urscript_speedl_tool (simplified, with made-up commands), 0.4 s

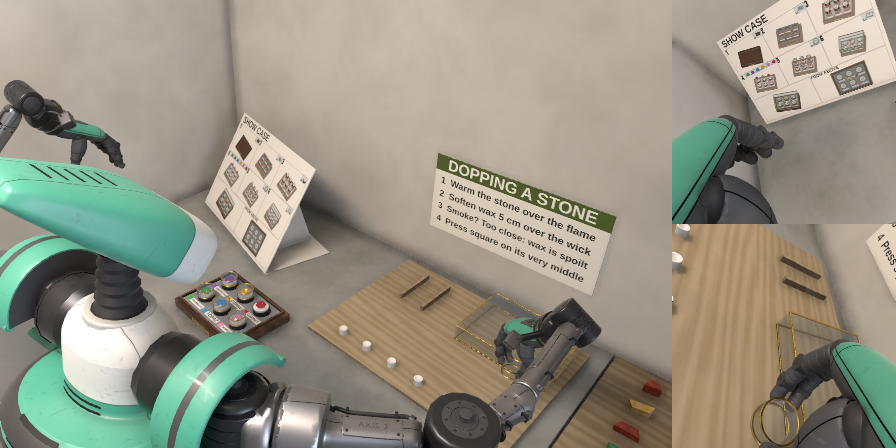R 354 847 837, 1 100 0, -32 0 95, 32, tips 15 22 124, 24 69 125, 6 70 125, -10 41 58, -21 40 52. L -511 607 1164, 0 100 0, -59 0 -81, 96, tips 15 12 123, 21 -106 124, 4 -106 125, -13 -107 122, -28 -104 102. Base. Camera 932, 1 53 85, 100 -1 0

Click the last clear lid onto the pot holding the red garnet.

right: speedl(in_tool([0.164, 0.150, -0.030, -0.01, 0.01, -0.49]), a=5)
right: rq_move(209)
right: set_thumb([0.003, 0.009, -0.005])
right: set_index([-0.001, -0.003, 0.000])
right: set_middle([0.001, -0.006, -0.003])
right: set_ring([-0.001, 0.002, -0.003])
right: set_little([-0.001, 0.002, -0.003])
left: speedl(in_tool([0.000, 0.000, 0.000, 0.00, 0.00, 0.00]), a=5)
left: rq_move(0)
left: set_thumb([0.000, 0.000, 0.000])
left: set_index([0.000, 0.000, 0.000])
left: set_middle([0.000, 0.000, 0.000])
left: set_ring([0.000, 0.000, 0.000])
left: set_little([0.000, 0.000, 0.000])
set_base([0.000, 0.000, 0.000])
